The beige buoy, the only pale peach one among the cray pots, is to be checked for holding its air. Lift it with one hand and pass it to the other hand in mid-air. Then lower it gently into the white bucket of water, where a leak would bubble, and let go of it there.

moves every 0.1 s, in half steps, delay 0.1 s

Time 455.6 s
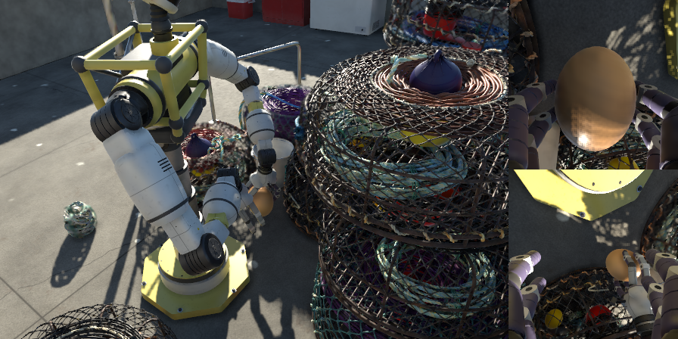C535 R465826634514591540447472580202t529385734i529614735m471614735r471386734e438744483 L483871710484598515410492457140t529586738i529420738m471424738r471581739e473714785

L494528414464488498500
L493542422464488498500
L495554438470490499500
L496558456480494497500
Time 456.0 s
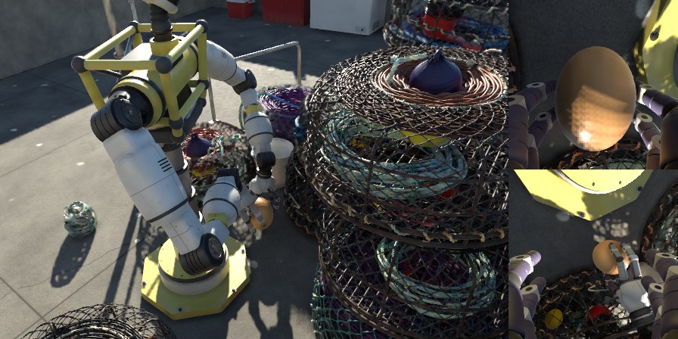C535 R465826634514591540447472580202t529385734i529614735m471614735r471386734e438744483 L481880691484598490414481452140t529586738i529420738m471424738r471581739e469717785

L499548474490498498500
L499536486
L500526494
L500520496t500496502i500513501m500509501r500488501
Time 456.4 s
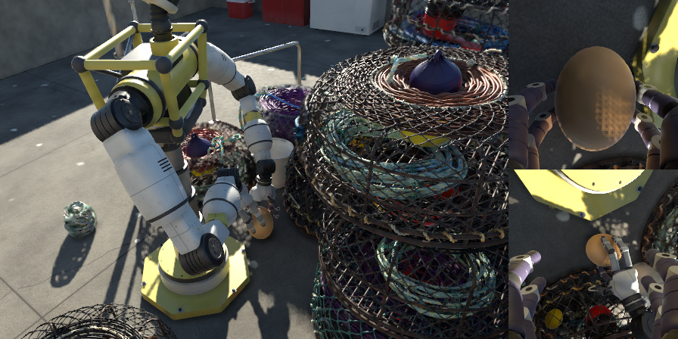C535 R465826634514591540447472580202t529385734i529614735m471614735r471386734e438744483 L481890686484597483415478452140t529586738i529420738m471424738r471581739e468724779

Lt500498500i500504500m500503500r500496500
L502498500498500498500t500501500i500499500m500499500r500501500
L500494500t500503499i500497500m500497500r500503500
L500494502t500505500i500496501m500495501r500505501
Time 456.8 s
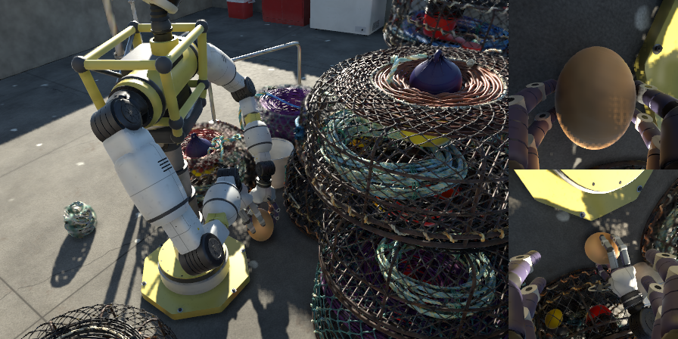C535 R465826634514591540447472580202t529385734i529614735m471614735r471386734e438744483 L481892685485597483415478452143t529587738i529418738m471422738r471583739e467725778

L500496502t500519498i500477499m500476499r500523499
L500496500t500520497i500473497m500473497r500528497
L500496500t500515497i500482496r500520496
L498500504i500498498m500491497r500505497
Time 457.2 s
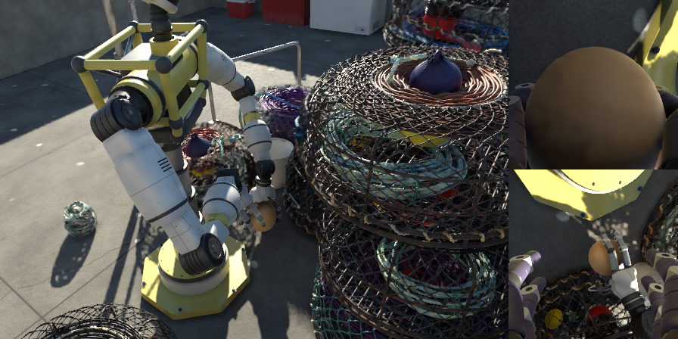C535 R465826634514591540447472580202t529385734i529614735m471614735r471386734e438744483 L481890685485597483415479452190t530608736i529392737m471397737r471609737e467725779

L498496498t500502499i500501499r500498498
L502494500i500500499r500497499
L500494500t500497500
L500494500
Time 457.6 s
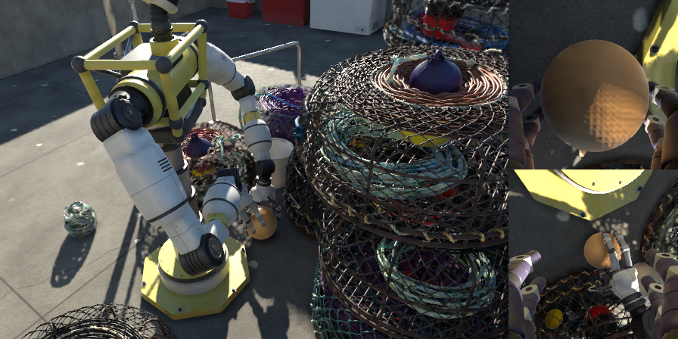C535 R465826634514591540447472580202t529385734i529614735m471614735r471386734e438744483 L481890685485597483415479452193t530611734i529393735m471392735r471608735e467724779

L500494500
hold
L500496500
hold
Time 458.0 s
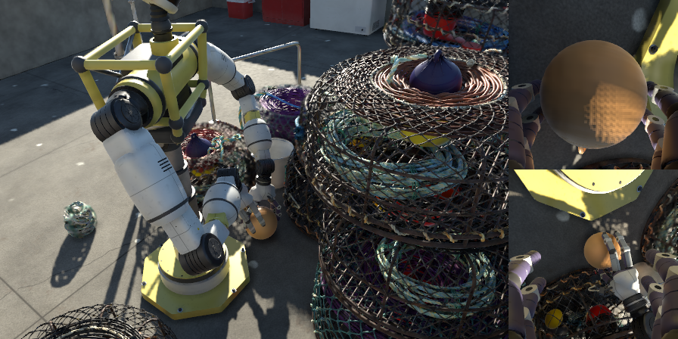C535 R465826634514591540447472580202t529385734i529614735m471614735r471386734e438744483 L481889685485597483415479452190t530609735i529392735m471392735r471608735e467724780

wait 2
L500498500t500507500i500492500m500492500r500507500
L500496500
L502494500i500495500m500495500
L502490502r500501500
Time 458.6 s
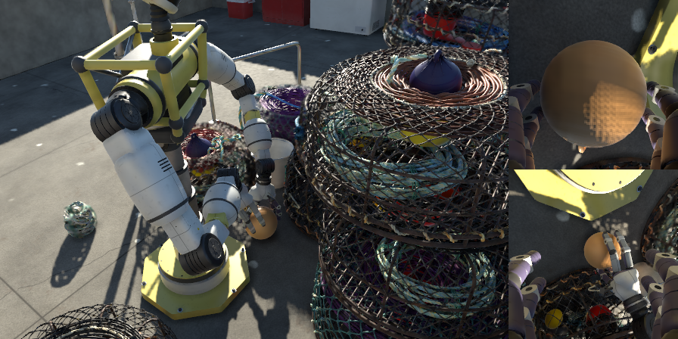C535 R465826634514591540447472580202t529385734i529614735m471614735r471386734e438744483 L481888685485597483415479452202t530615735i529385734m471385735r471614735e467723780

L504478504
L506462508
L509442512
L509424516
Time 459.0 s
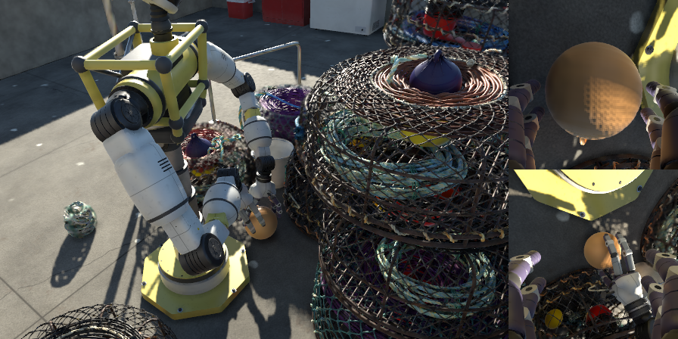C535 R465826634514591540447472580202t529385734i529614735m471614735r471386734e438744483 L482884686486597483415479452202t530616735i529384734m471384735r471615735e467720783

L509414524500496502500
L511408532498492504500
L510408542498484506500
L506410550496474508500
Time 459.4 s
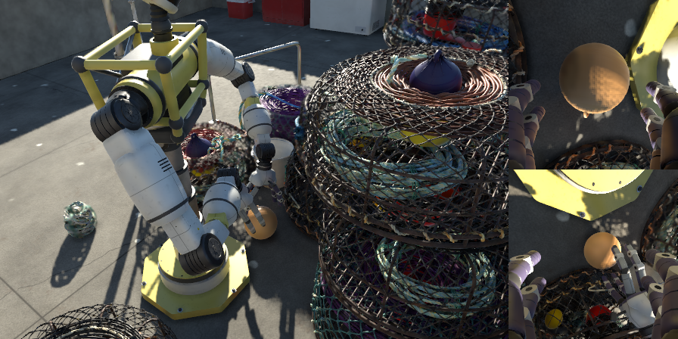C535 R465826634514591540447472580202t529385734i529614735m471614735r471386734e438744483 L484864691487597482416479450202t530616735i529384734m471384735r471615735e467708794

L502414554494470508500
L501414560492466508500
L499418562492466510500
L501418564494466510500
